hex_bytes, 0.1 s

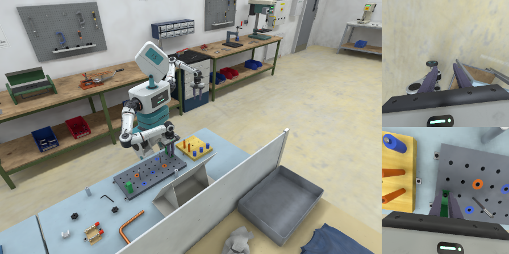R -169 1100 1262, -1 100 0, -75 0 -66, 20. L 50 964 1939, 0 100 0, 91 0 -41, 50. Base. Camera 1147, -1 56 83, 100 2 0

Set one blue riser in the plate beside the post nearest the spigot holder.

8047F3759800800800CAE8008008008008008009BF800800800
